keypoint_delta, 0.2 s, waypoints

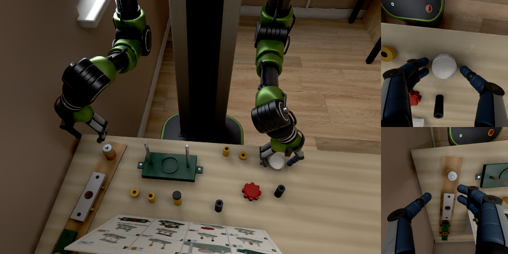R -310 643 451, 0 100 0, 100 0 -9, 50, tips 0 -34 145, 12 33 147, -12 33 147. L 263 771 428, 0 100 0, 100 0 -10, 60, tips 0 39 145, 12 -38 146, -12 -38 146. Base. Camera 1542, -2 80 59, 100 2 0

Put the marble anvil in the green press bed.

R500500500496500500505500499t500500500i500499500m500499500 L500501501490501501509501499t500496500i500504500m500504500
